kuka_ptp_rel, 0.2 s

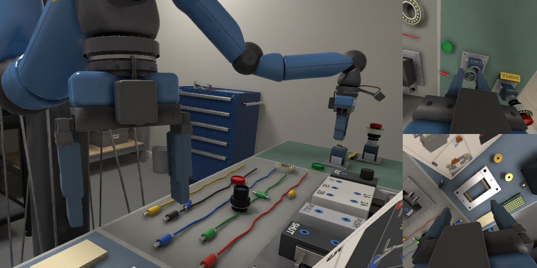R joints 10 11 112 0 -114 17, 496 -289 143, 14 -2 -99, -46 -89 -4, 94. L joints 34 39 59 0 -99 147, 560 535 105, 0 -1 -100, -2 100 -1, 32. Torso joints 772. Base. Camera 701 -483 273, -54 82 -21, 83 56 7

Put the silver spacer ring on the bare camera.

L: PTP_REL {A1 0.92, A2 1.86, A3 -4.06, A4 -0.06, A5 2.20, A6 12.11}
L: GRIP(22.0)
